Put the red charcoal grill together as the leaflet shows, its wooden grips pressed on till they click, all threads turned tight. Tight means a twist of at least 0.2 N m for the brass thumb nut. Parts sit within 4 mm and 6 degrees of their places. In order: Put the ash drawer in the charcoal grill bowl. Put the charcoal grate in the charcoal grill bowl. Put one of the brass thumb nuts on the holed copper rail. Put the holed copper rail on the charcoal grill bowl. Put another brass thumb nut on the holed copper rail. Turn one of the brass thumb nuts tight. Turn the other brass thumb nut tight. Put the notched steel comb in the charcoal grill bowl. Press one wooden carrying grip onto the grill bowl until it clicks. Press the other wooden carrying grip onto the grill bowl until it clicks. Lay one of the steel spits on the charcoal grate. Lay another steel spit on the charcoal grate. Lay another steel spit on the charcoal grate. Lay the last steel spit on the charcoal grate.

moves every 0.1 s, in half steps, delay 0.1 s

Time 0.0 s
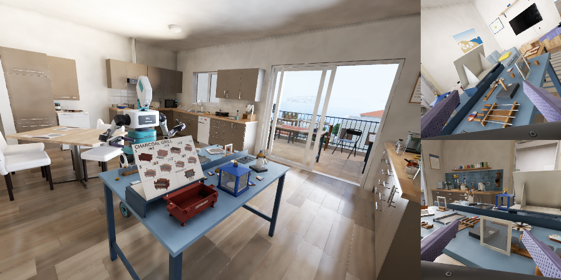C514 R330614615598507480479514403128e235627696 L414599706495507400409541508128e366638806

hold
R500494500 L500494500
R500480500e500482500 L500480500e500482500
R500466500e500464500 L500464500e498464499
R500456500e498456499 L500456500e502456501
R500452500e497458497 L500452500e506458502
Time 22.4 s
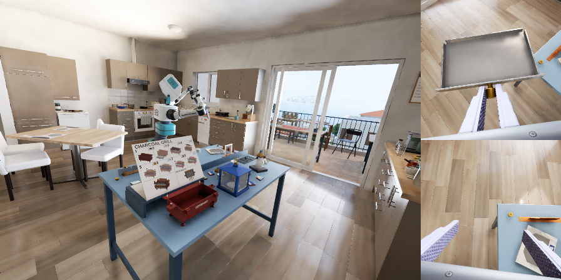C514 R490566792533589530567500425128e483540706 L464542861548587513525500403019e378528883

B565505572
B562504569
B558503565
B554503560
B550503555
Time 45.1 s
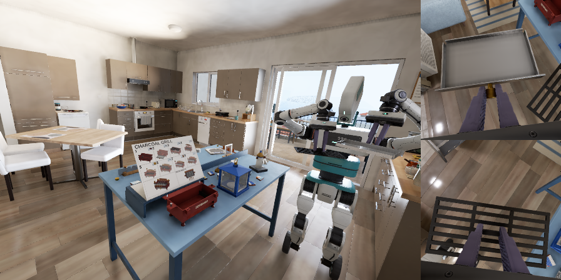C514 R660566483493596473404500527032e627530559 L689542438459586471443500582019e778528448

B567502538
B567503539
B566503538
B563502536
B559502534
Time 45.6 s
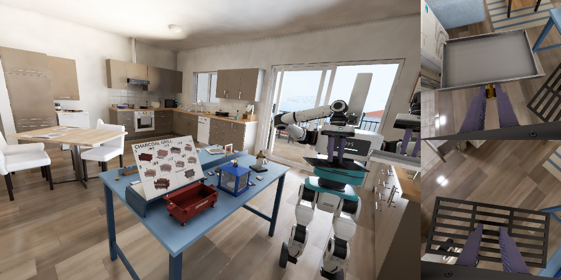C514 R653566439497596473401500513032e609530509 L689543399463587466431500573019e775528421

B555502531
B549501528
B542501524
B534501519
L500496504 B525500514
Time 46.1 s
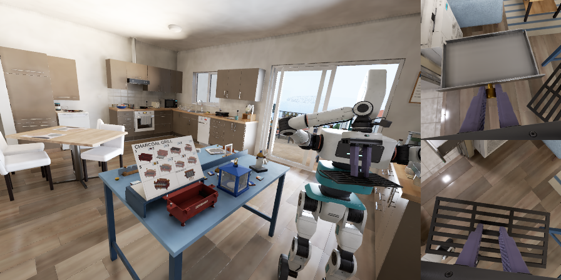C514 R652566403500596473400500501032e601530469 L693543368468587462423500564019e776528401

R500494506 L499496504 B516500510
B507500505
R500494504
hold
hold
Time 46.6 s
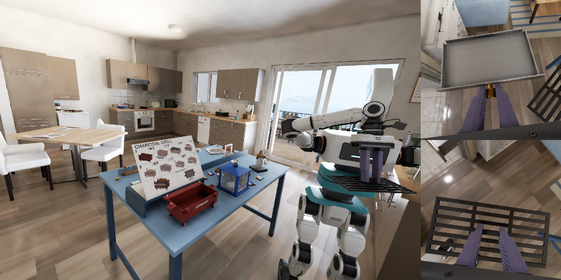C514 R653566394501596473400500498032e599530458 L694543360469587461421500562019e776528395

hold
hold
B502500497
B506500489
B512500480
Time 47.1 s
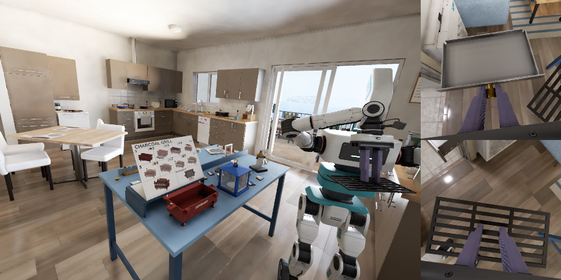C514 R653565395501596472400500498032e599530458 L694542360469586461422500562019e776528395

L496500499 B518500471
B523499462
R497496501 L497500501 B528499454
R497496503 B532498447
B536498441
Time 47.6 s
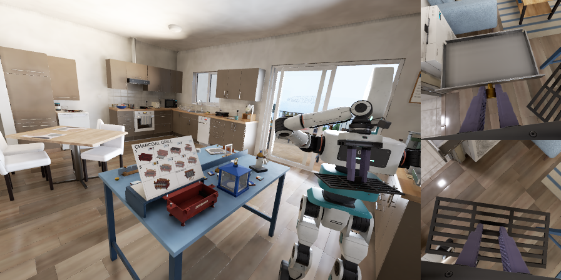C514 R636565394497596473401500511032e591530463 L673542354464586465430500571019e758528378

L498498499 B539498435
L497498501 B542497430
B544497427
B546497424
B547497422
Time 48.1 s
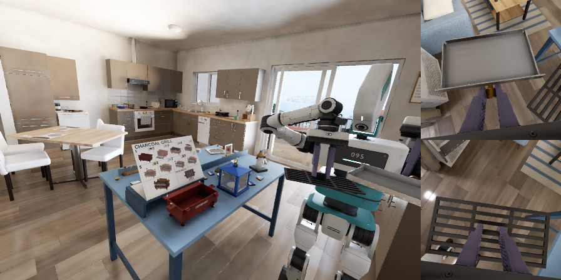C514 R602565397490596474407500536032e576530476 L628543349456587476451500587019e716528351

R501496503 B547496421
B547496421
B547496422
B545497425
B543497429
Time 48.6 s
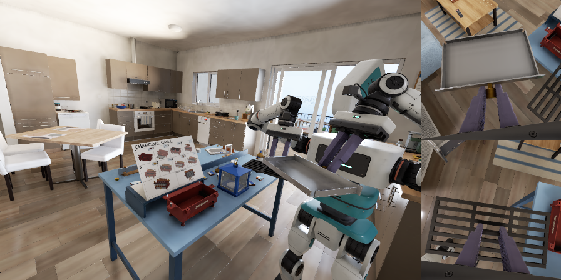C514 R561565415483596479424501565032e562530500 L570543361451587491482500598019e648528333

B540498433
B537498438
R502496501 B534498444
B530498451
L503496499 B525499458
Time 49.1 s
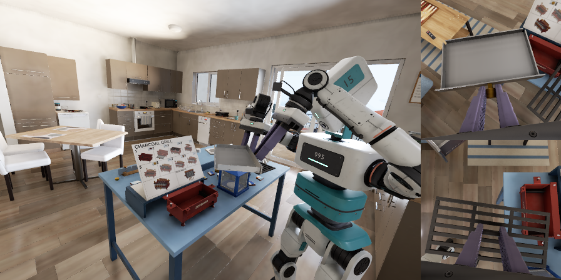C514 R539566433478596483440501580032e559530514 L535543379450587502504500600019e611528334

B520500466
L505496498 B515500475
R503496497 B509500484
L503498497 B504500493
hold
